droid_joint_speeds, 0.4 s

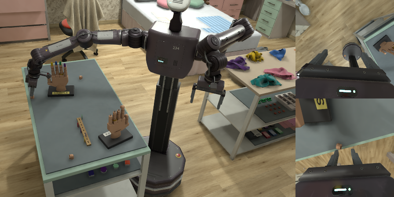R joints 79 75 -115 31 -55 22 121, 343 -806 915, 10 -19 -98, 89 46 0, 40. L joints 147 24 -140 80 -84 52 126, 526 243 1267, 0 0 -100, 0 -100 0, 110. Torso joints 800. Base. Camera 1558 178 1978, -79 -15 -59, -26 96 10

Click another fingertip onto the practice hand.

[-0.25, -0.06, 0.09, -0.14, 0.13, 0.02, 0.40, 0.64, 0.00, 0.00, 0.00, 0.00, 0.00, 0.00, 0.00, 0.00, 0.000, 0.000, 0.000, 0.000]
